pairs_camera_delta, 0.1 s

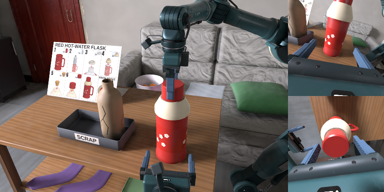R 89 -27 710, 4 87 49, 22 -48 85, 97. L 71 175 644, 16 -43 89, 99 5 -15, 110. Base. Camera 596, -4 -87 -48

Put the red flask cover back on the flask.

R: position x=+0 y=-33 z=-18 rotation rx=+0.0 ry=+0.0 rz=+0.0 | L: position x=+0 y=+0 z=+0 | base forward=+0 left=+0 turn_left=+0.0
